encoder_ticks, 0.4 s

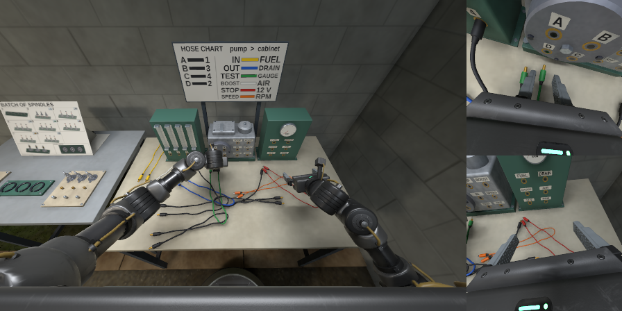R joints 4 32 -17 134 -20 -77 47, 504 -275 189, 81 -2 -58, 7 -99 14, 110. L joints 42 10 -50 75 -35 -71 86, 659 85 60, 57 3 -82, 6 -100 0, 33. Torso joints 873. Base. Head 0 48. Camera 129 0 717, 67 0 -74, 0 -100 0
2094,2415,1850,3575,1816,1170,2579,110,2526,2157,1478,2906,1653,1241,3021,33,873,0,0,2048,2049,2595

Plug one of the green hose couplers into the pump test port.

2088,2397,1873,3575,1789,1170,2578,110,2541,2159,1409,2839,1723,1308,3010,33,873,0,0,2048,2049,2594
